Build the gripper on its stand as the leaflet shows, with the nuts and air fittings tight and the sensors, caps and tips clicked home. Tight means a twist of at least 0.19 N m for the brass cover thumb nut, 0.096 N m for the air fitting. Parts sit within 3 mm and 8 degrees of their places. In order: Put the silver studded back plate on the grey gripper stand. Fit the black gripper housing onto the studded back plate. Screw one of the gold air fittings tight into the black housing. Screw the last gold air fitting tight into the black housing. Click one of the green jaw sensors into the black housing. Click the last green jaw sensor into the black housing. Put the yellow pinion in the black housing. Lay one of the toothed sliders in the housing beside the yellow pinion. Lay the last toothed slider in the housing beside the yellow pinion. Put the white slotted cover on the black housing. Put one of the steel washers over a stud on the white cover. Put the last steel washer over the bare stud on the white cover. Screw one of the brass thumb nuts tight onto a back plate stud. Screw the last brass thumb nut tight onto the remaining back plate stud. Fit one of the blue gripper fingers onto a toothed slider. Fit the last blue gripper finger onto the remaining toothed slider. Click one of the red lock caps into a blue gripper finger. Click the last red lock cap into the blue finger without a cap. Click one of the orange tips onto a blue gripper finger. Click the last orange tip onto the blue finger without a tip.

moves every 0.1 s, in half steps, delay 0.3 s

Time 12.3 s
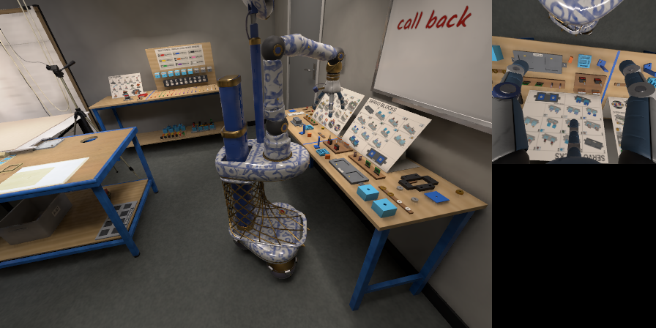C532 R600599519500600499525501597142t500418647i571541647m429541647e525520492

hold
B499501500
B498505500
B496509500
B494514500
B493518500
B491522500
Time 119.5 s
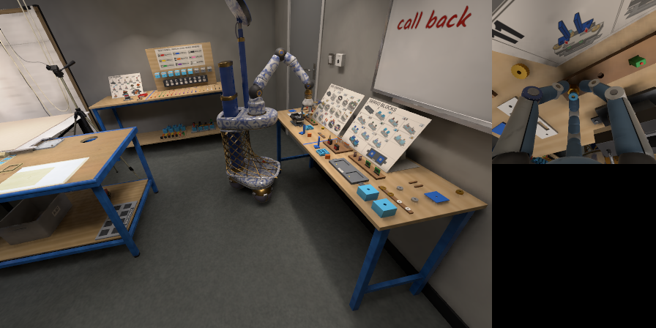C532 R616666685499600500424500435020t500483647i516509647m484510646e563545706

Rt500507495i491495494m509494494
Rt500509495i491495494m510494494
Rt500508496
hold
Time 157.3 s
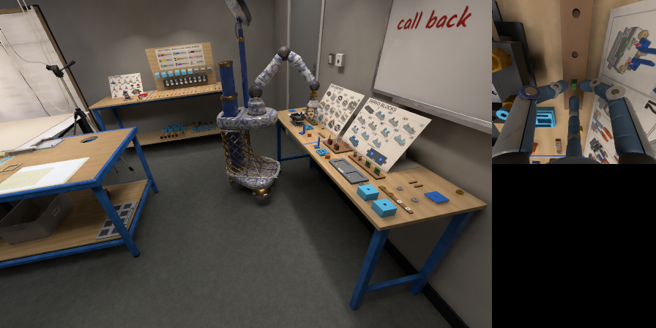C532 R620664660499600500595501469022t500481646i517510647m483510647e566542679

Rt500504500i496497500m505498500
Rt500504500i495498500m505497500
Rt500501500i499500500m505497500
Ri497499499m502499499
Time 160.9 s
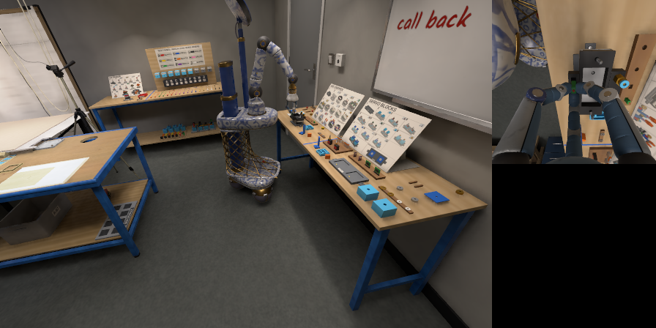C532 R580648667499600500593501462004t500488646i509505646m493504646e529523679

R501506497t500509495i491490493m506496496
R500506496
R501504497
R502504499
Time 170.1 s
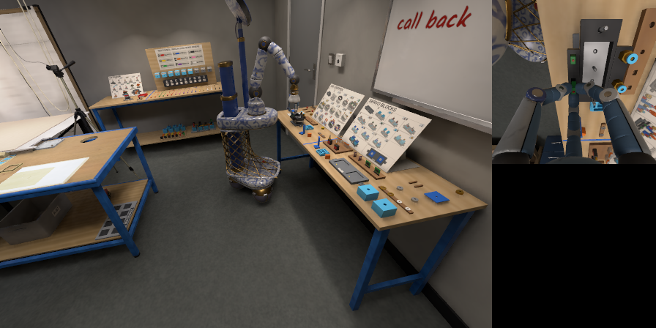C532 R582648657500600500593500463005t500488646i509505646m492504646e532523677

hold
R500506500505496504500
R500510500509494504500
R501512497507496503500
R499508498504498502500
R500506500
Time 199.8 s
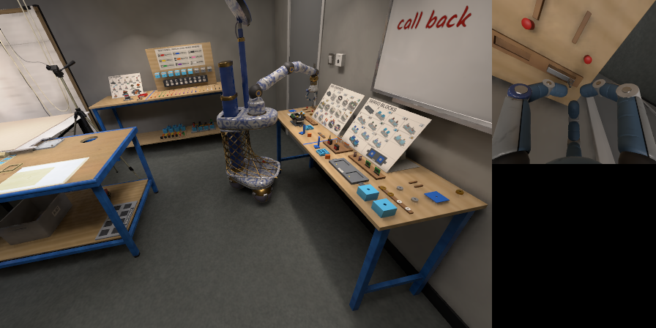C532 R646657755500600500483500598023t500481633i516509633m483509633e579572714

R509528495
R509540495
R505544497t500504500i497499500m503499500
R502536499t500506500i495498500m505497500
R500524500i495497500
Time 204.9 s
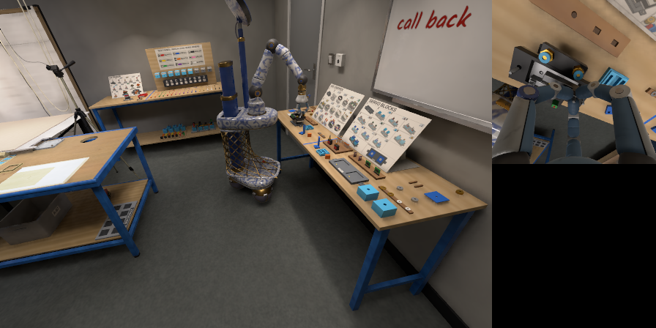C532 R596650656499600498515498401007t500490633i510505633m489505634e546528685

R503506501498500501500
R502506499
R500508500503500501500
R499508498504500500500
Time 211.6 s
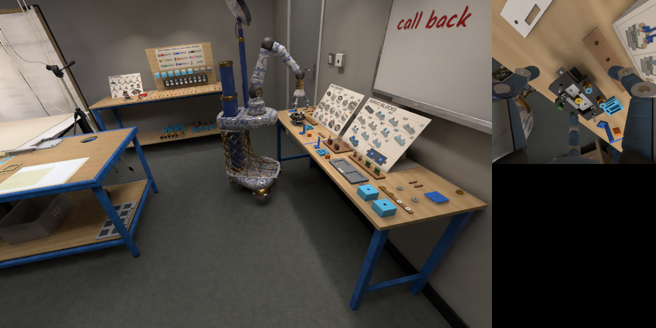C532 R597645683500600499551500414112t500435646i555532647m446531646e537525689

R500530603503448501500t500498500m503498500
R500546580503454501500t500501501i491495500m508495500
R501544551502468499500t500502500i499499500m501500500
R501532525502480499500t500502500
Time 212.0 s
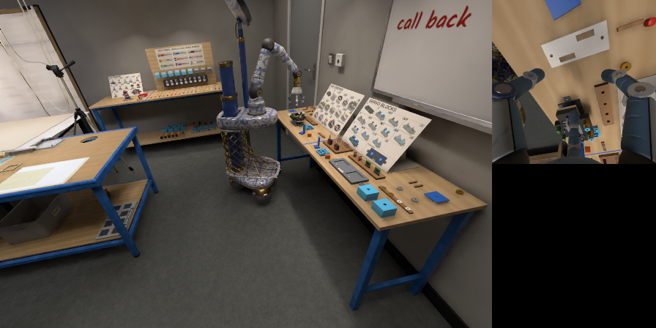C532 R597646710500600499582499442095t500443647i548528647m453527646e539527697

R501516509502490499500t500504500i503502500m497502500
R501506502t500503500
hold
hold
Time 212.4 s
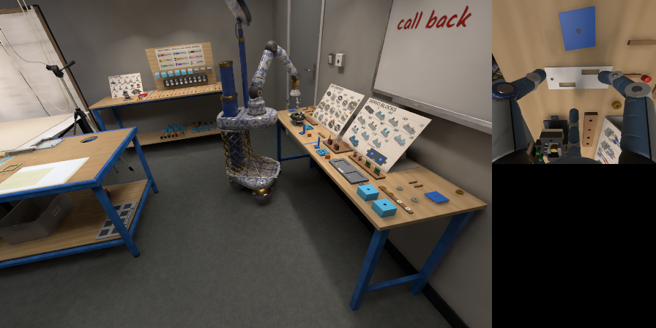C532 R598655722500600499594500466089t500444647i544525647m456525646e545532703

hold
hold
hold
R503510501
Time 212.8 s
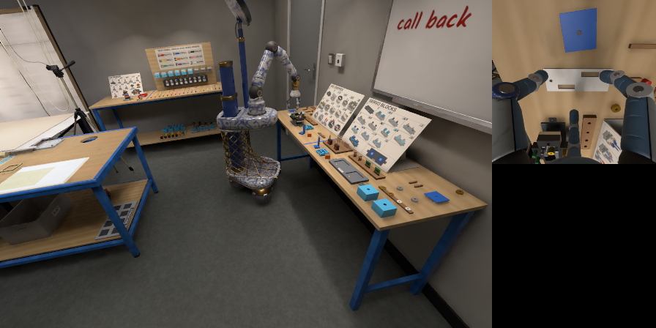C532 R598656722500600500594500467089t500447647i545526647m455526646e546532704

R506522501
R507532500
R507538500
R508540502
R508536502503500501500t500502500i498499500m503498500
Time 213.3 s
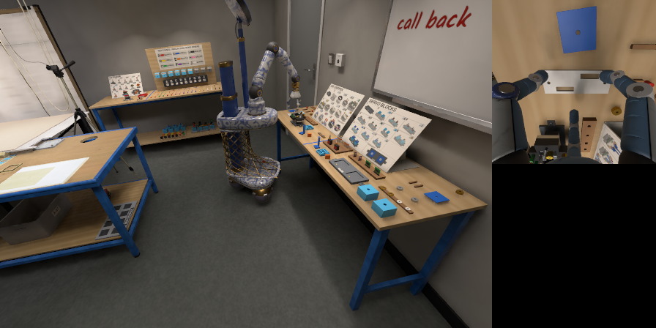C532 R598659723500600499594500467089t500447647i545526647m455526646e548534705

R504526500t500508500i493496500m507496500
R502516499t500512500i490494500m510494500
R498508501t500512500i490494500m510494500
Rt500512500i490494500m510494500
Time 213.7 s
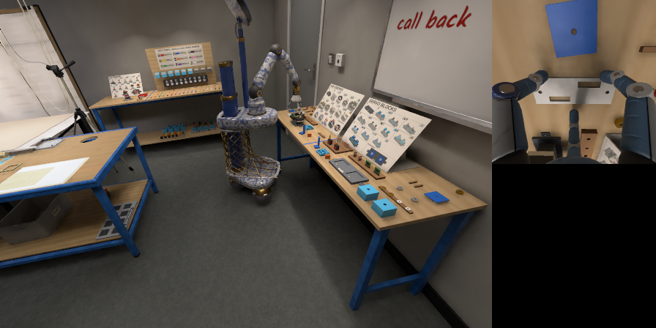C532 R600668723500600500594501467087t500448647i544526647m456526646e554538707

Rt500501499i498499499m503498499
R500502500t500504499i494498499m507495499
hold
hold
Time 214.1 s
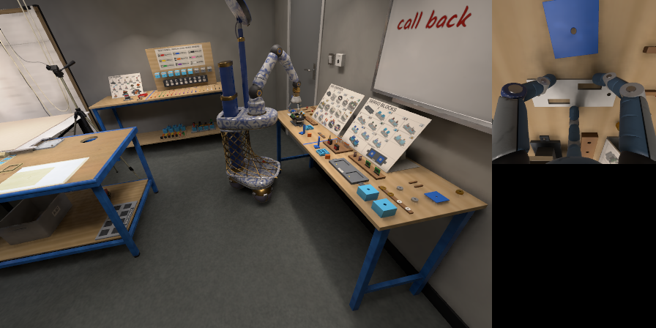C532 R600669723500600501594500467066t500460647i536519647m463522647e555539707

Ri495499499
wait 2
R499500498
R499492498
R500476500
R500458500
R499436498e459470487
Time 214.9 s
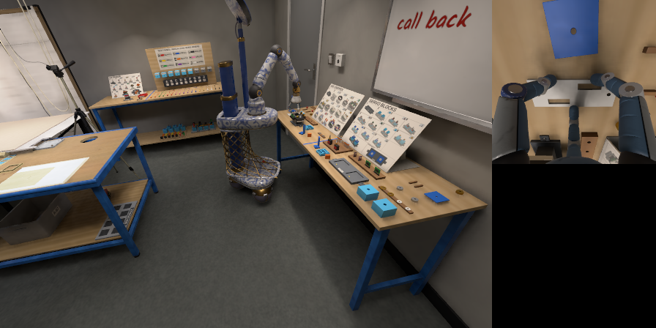C532 R600669723500600500594500467063t500461647i534517646m464521646e555539707

R499420491500496500500
R494420471500480500500
R491432442497462499500
R485448411497442499500
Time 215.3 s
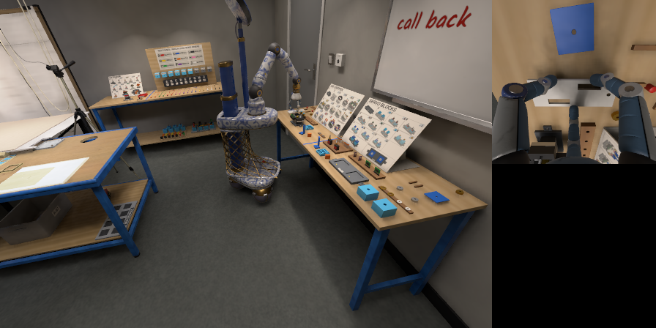C532 R600660723500600501594500467062t500462647i533517646m464521647e549535705

R480462388498424501500
R477468375498414501500
R477470371496412500500
R477472371496412500500
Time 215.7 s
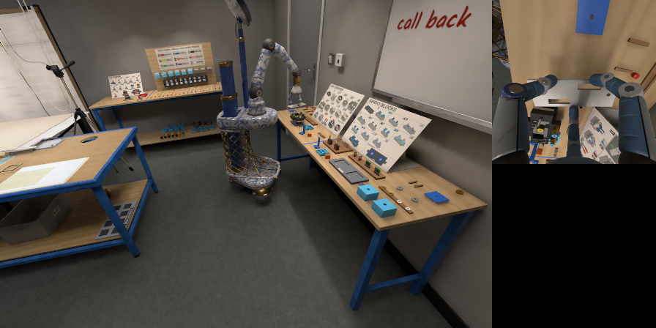C532 R598645711501600500600499494062t500462647i533517646m464521647e539527694

R476480374497412502500
R481504392497418502500
R486530417498426501500
R491538447498446501500
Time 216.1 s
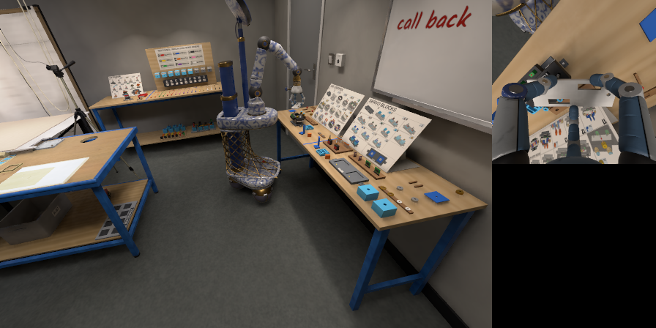C532 R592638683500600500583500556062t500462647i533517646m464521647e529522682

R494532471497468499500
R497518488497484499500
R500506496
hold
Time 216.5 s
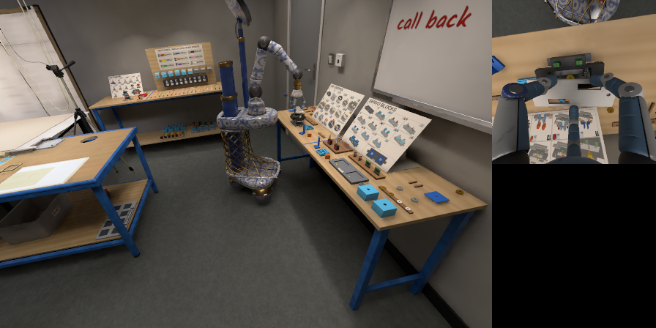C532 R588642665499600501542500591062t500462647i533517646m464521647e531523678

hold
hold
hold
hold
R497506502499500498500
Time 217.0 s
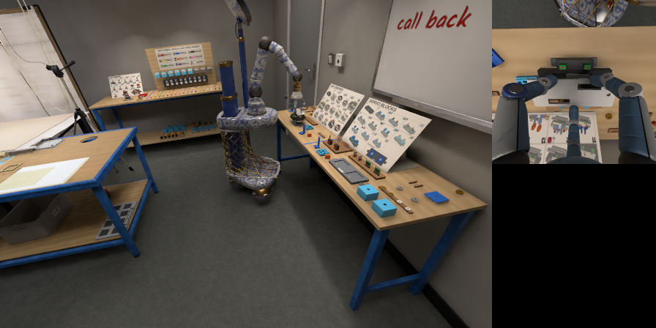C532 R588645664499600500536501593062t500462647i533517646m464521647e532523677

R495514503501500497500
R497512502
R500508500
R500506500
R500506500
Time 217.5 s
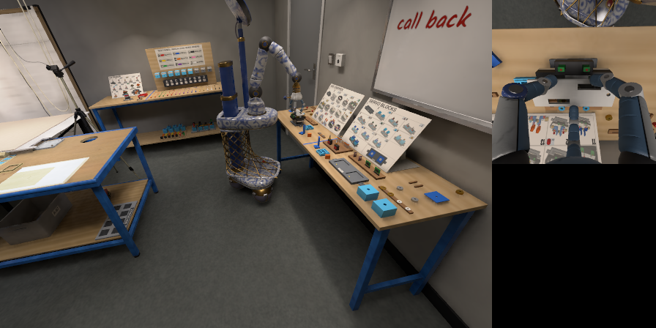C532 R587646664501600500536500593062t500462647i533517646m464521647e533523677

R500506500
R500506500
hold
hold
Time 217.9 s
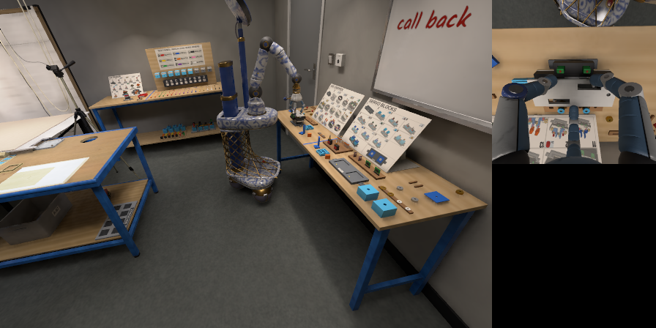C532 R587648664500600500536500593062t500462647i533517646m464521647e534524677

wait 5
R500508500
R500516500500498500500
R500516500
R502510499
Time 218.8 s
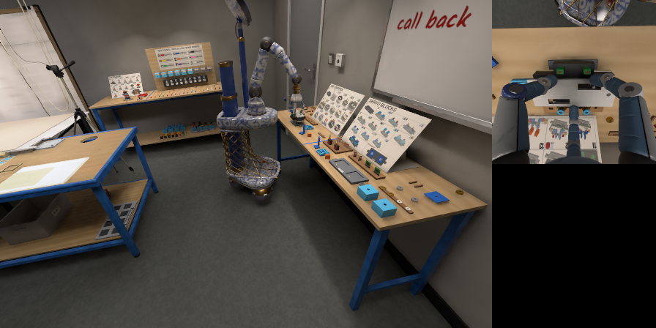C532 R587649664501600500536500593062t500462647i533517646m464521647e535524677

R500508500
R500508500
R500508500
hold
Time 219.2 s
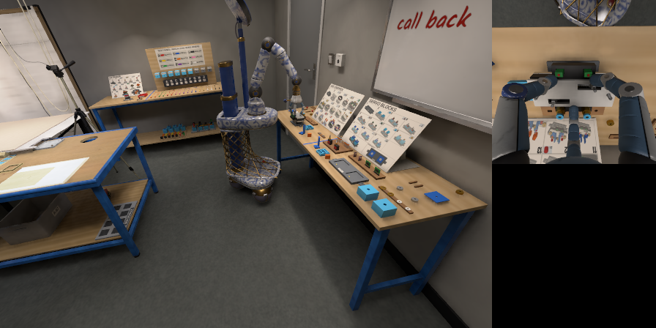C532 R587651664500600500535500594062t500462646i533517646m464521647e537525677

hold
hold
hold
hold
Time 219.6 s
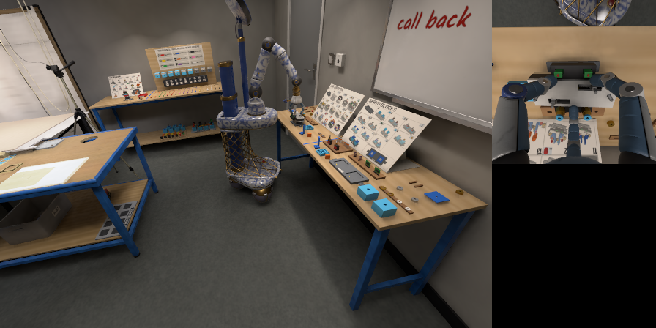C532 R587652664500600500535500594062t500462646i533517646m464521647e538525677

hold
Rt500501499i498501500m506497499
R500502500t500499500i500502501m504498500
Rt500492500i506506501m497502500
Rt500490501i508507501m495503500
Rt500491501i508507501m494504500
Rt500496500i505503500
Rt500499500i502501500m498501500
R500496500
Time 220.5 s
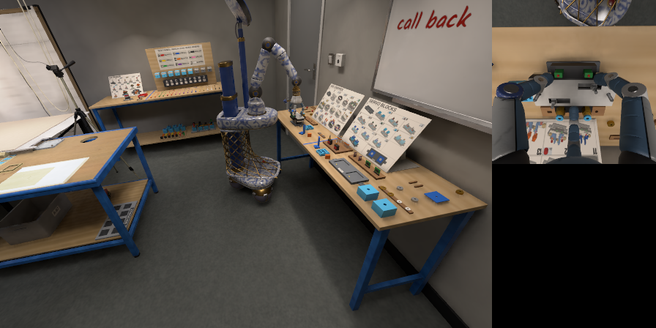C532 R587652664501600500535500594075t500454647i539522647m461522647e538525677

R500484500i499500500
R500470500
R500466500
R500470500501500502500
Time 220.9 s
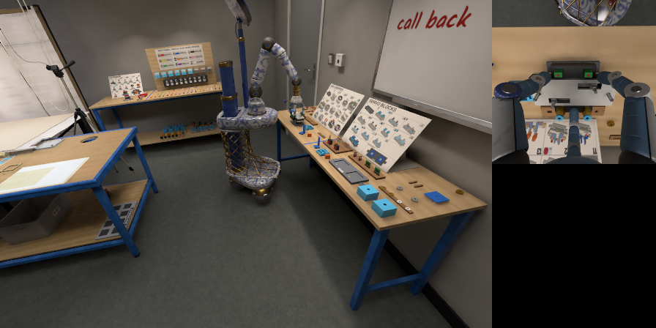C532 R587652664501600500535500594081t500452647i542524647m458524647e538525677

R500482500
hold
hold
hold
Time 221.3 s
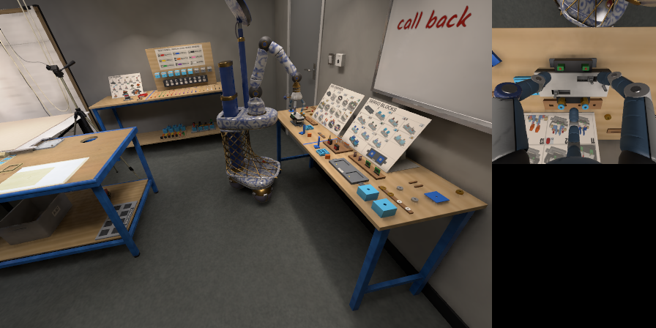C532 R587645664500600500535500594080t500452647i541524647m458524647e532523677

Rt500499500i502500500m499501500
Rt500490502i509504502m492505502
Rt500479502i519511502m481511502
Rt500474500i522513500m477513500
Rt500477498i521512498m479512498
Rt500487498
Rt500493498
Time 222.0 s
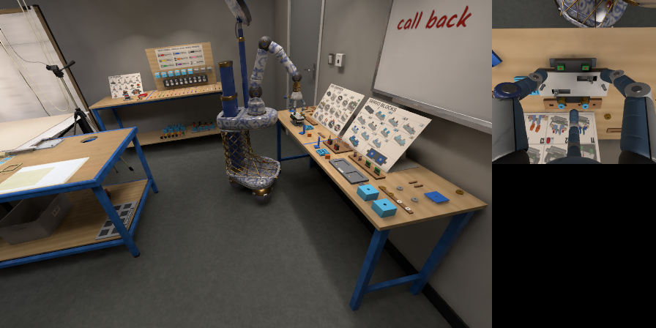C532 R587645664500600500535500594100t500441649i550529649m450529649e532523677

hold
Rt500499500
hold
R502492496
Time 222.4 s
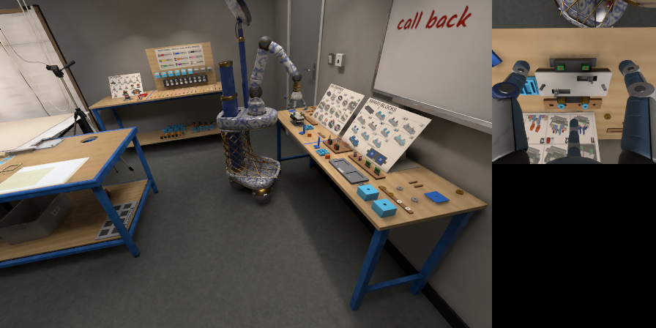C532 R587645664500600500535500594142t500419647i571541647m429541647e532523677

R506480487
R514478473t500506500i495497500m505497500
R523490458t500511500i490495500m510494500
R529502447t500511500i490495500
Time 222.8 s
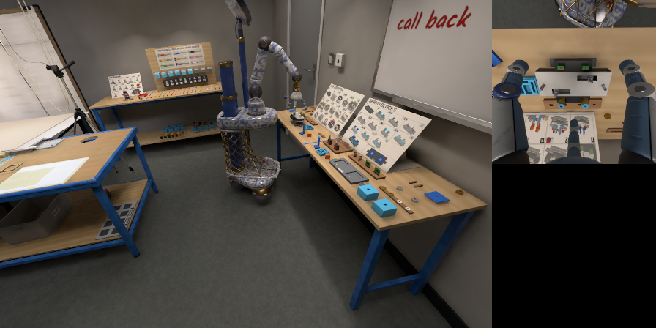C532 R588644664500600500535500594142t500418647i571541647m429541647e532523677

R529506444t500509499i491495499m509495499
R529506444t500506499i491495499m509495499
R529506444t500505500i491494500m509495500
R529504444t500506500i490494500m510494500
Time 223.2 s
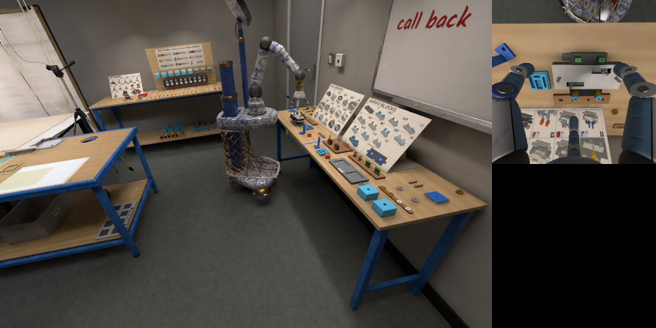C532 R592642655500600501535500594128t500428647i562536647m438536647e535524675

R529504444t500507500i489494500m511494500
R531506443t500508500i490494500m510494500
R528506443t500508500i490494499m510494499e534520484
R528504443t500508500i490494495m510494495
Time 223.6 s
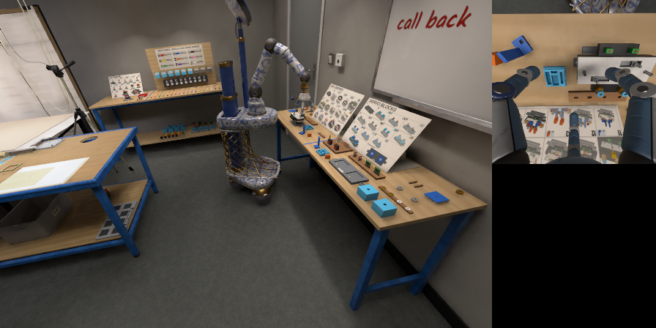C532 R598643643499600501535500594106t500436647i551529647m449530647e543527671

R530504446t500508500i490494491m510494491
R529508444t500509500i489494488m511494488
R529512444t500510497i490494491m510494491
R528516446t500512492i490494495m510494495
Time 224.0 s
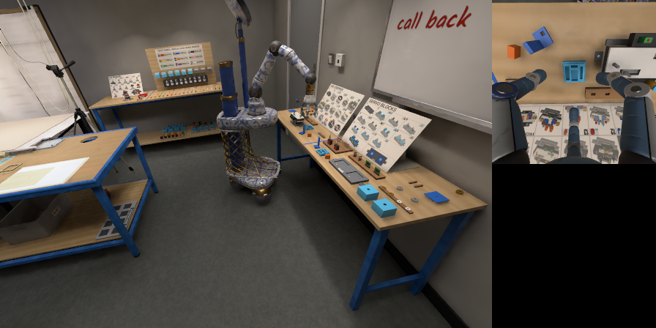C532 R604644630499600501535500594079t500446647i538522645m462522645e550532666

R527522448t500512489i491495498m509495498
R525530452t500512489i495497499m505497499
R524536455499498498500t500510493i495497499m505497499
R523542460t500507497i497498500
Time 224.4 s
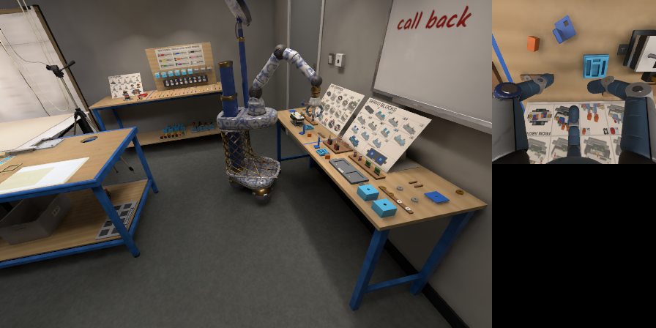C532 R611647618499600501535500594050t500459643i525514633m475514633e558538659

R520546464t500506499
R514546470t500505500
R511540479t500504500
R506528487i498499499m501500500
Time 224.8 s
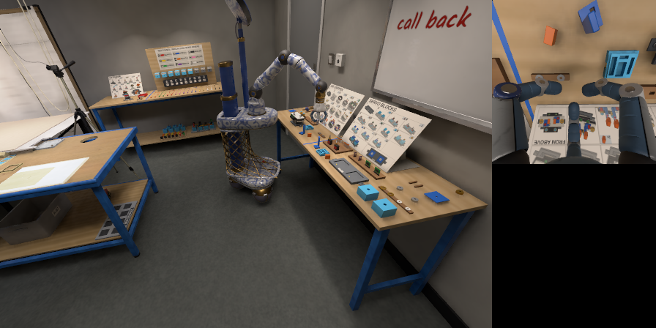C532 R616655608499600501534499594031t500473633i518510632m481511632e565547652

Rt500502499i496498498m503498499
Rt500501500i499500500m500500501
Rt500502499i498499499m502499499
Rt500502501i502501501m499501501
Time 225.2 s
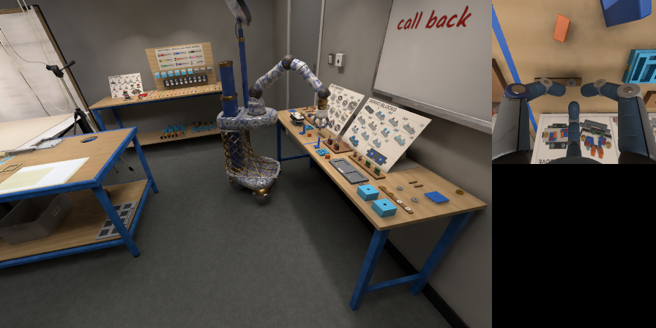C532 R618664603499600501534500594026t500478633i517510633m483510632e569553647

hold
hold
hold
R501510497
R500520496
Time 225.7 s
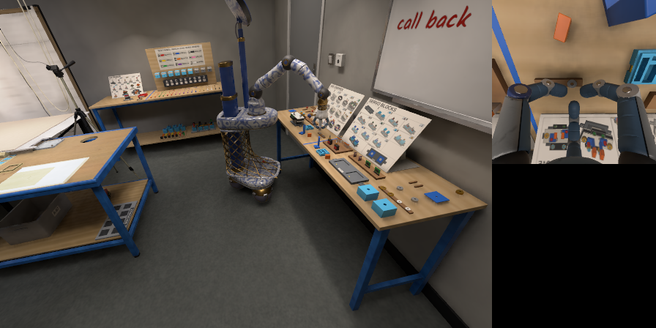C532 R618664603500600500534500594023t500480633i516509632m483510632e569553647

R498526497
R498530497t500503500i498499500m502498500
R498524497t500505500i496498500m504497500
R499514498t500505500m504497500
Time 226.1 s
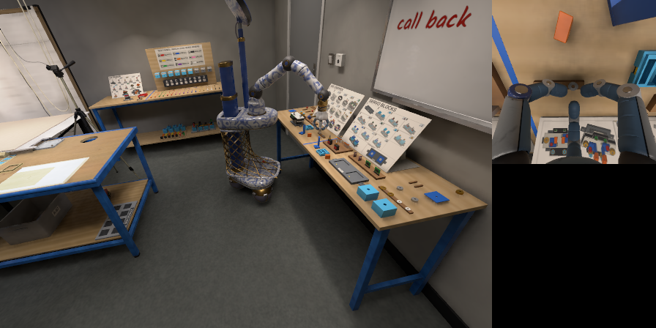C532 R618667602500600500534500594023t500481633i517510632m483510633e569555646

R500506500t500505500i496498500m505498500
R500502500t500504500i496498500m505498500
Rt500504500i496498500m504498500
Rt500500499i500499500m504498500
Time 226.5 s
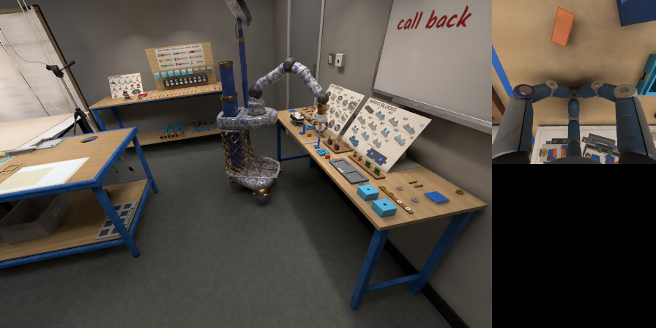C532 R618671602500600500534500594014t500486633i514508632m487507633e571557645

Rt500499499i501500499m504497500
Rm504498500
Rm504498501
Rt500502499i497499499m501500499
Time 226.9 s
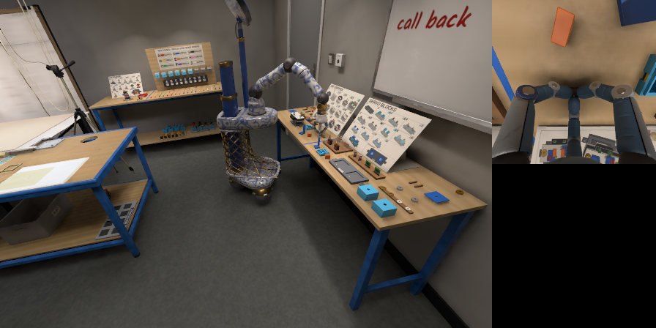C532 R618671602500600500534500594008t500488633i512507633m492505632e571557645

Rt500504498i494497497m502499497
Rt500504498
Rm501499499
Rt500502499m502499499
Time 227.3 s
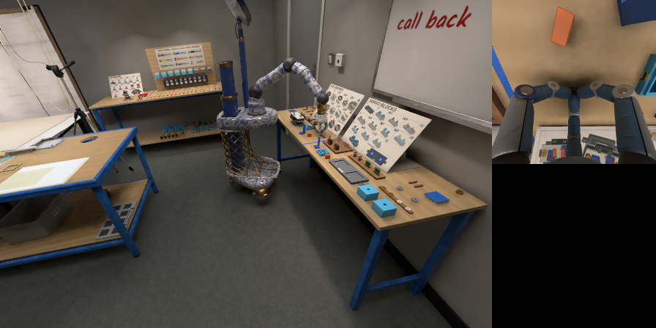C532 R618671602500600500534500594005t500488632i511507632m496503632e571557645

Rt500503501i498498502m501499502
R500496500
R500482500t500504501i497498501
R498466504t500505500i495497500
R492448514t500502498i496498498m503498498e484466524
R485436528t500505496i493497495m506496495
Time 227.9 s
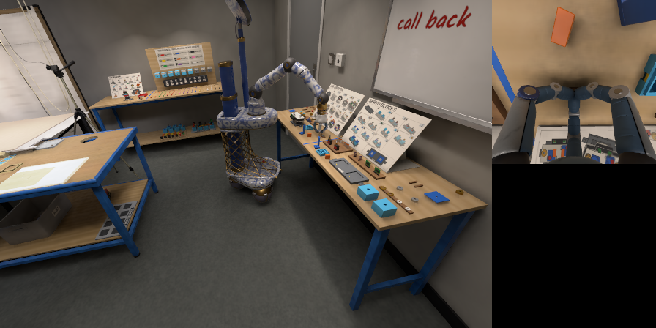C532 R618671602500600500534500594000t500491633i509505633m495503633e570557645

R472438554500502500500i493497494
R458448577
R450458594t500505497i494497496m506496496
R445464602499502503500
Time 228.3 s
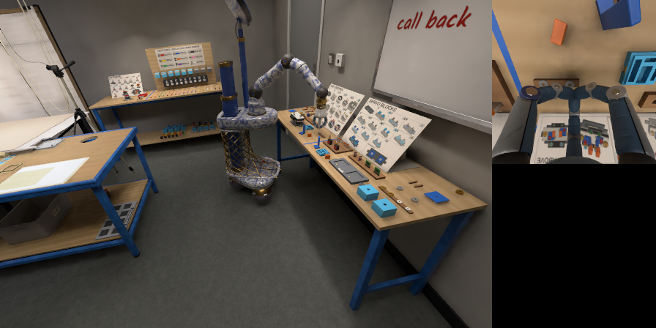C532 R616661605500600500534500594000t500492633i507504634m495503633e567550650

R446466603t500504498i496498497m504497498
R447468601502502503500
R448478595502502503500t500503498
R454488585i496498497
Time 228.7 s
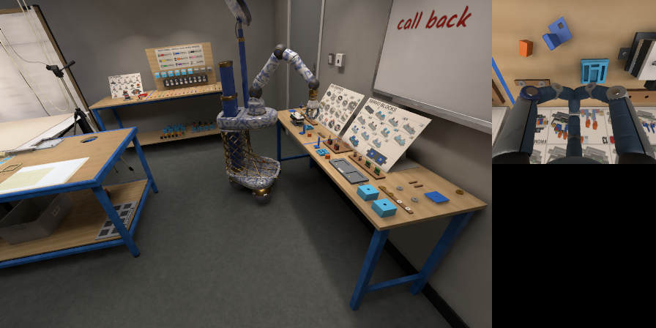C532 R606651624501600499536501593000t500492633i507504633m495503633e555535663

R468506559m503498497
R484520531
R496516512t500502497
Rt500502498i497498497
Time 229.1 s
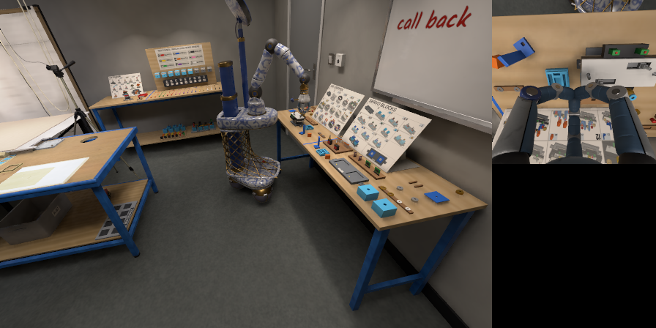C532 R596645645500600499537501593000t500492634i508504634m495503633e542527672

R498500501
hold
R500500500500502500500
hold
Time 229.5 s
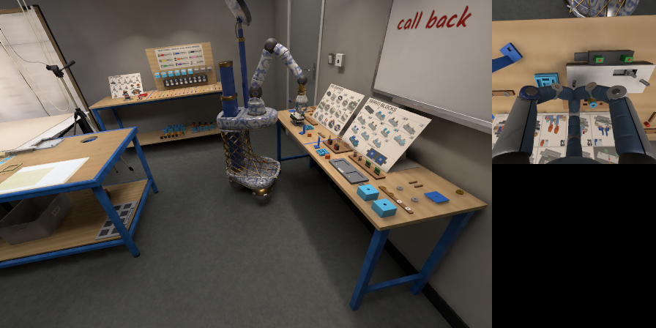C532 R594648649500600499537501593000t500492633i508503633m495503633e542527673

hold
R508498483t500502498
R520498464t500498499i501500499m499501499
R534498437500498500500t500492500i507504499m492505500
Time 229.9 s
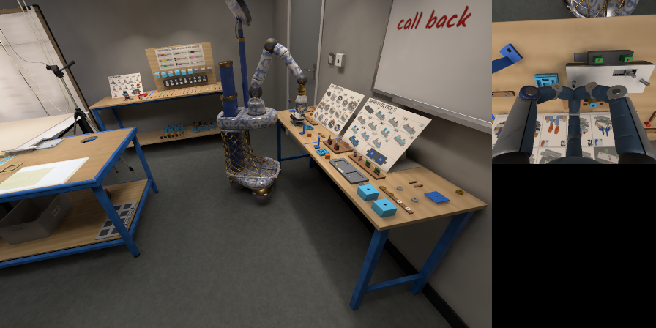C532 R594648649499600499538501593000t500492633i508503633m495503633e542527673

R545496413t500488501i510506500m487507500e546526472
R555498398500498500500t500490500
R559500393499498498500
R558516392501498497500i502502500
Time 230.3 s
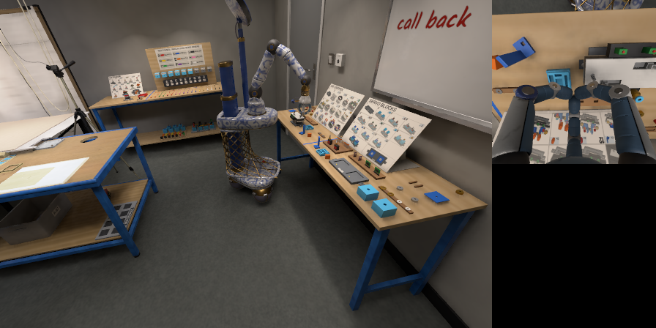C532 R599648639499600500537501593008t500487633i511505632m491506632e546529670

R554534397501498497500
R545556413499498498500t500501500
R536568433
R525558457498498497500i499500500m501499500
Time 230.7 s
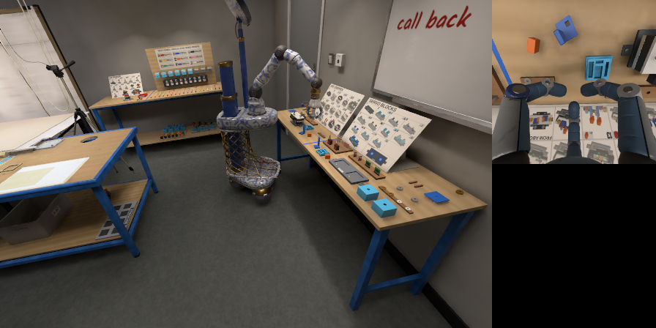C532 R611650615499600501536499593025t500479632i518510633m482510632e558538659

R514542477
R505520492
R502506499
hold
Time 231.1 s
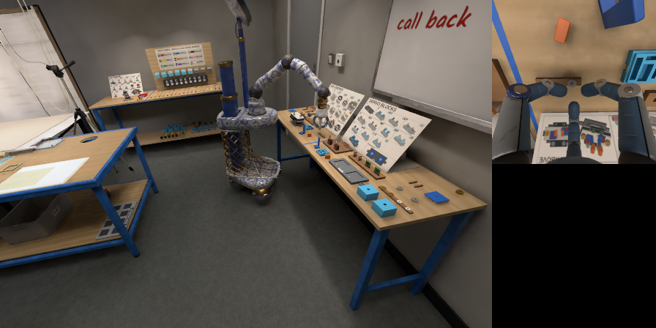C532 R618663602499600501534499594025t500480632i518510633m482510632e568552648

hold
hold
hold
hold
R500508500
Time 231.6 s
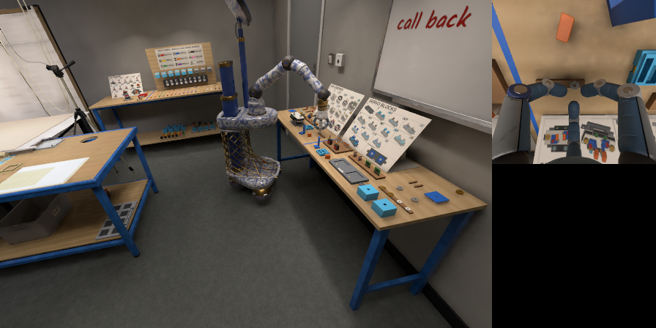C532 R618665602500600500534500594024t500480632i517510633m483510632e569554647

R501518502
R501528502
R501530502t500502500i498499500m502499500
R500522500t500505500i496498500m504498500
R500514500i496498500m504498500
